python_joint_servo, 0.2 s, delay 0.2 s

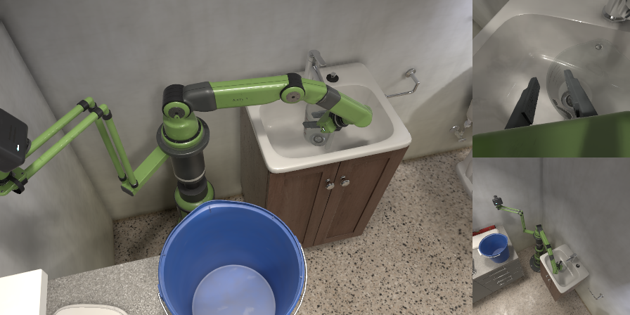R joints -35 80 46 -4 114 -6, 284 361 825, -75 14 -64, 14 99 6, 46. Camera 587 -599 1906, -33 50 -80, 85 53 -1
arm.servo_j([-0.617, 1.395, 0.794, -0.076, 1.998, -0.111])
arm.gripper.move(0.046)

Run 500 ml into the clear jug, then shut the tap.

arm.servo_j([-0.596, 1.357, 0.723, -0.161, 2.149, -0.149])
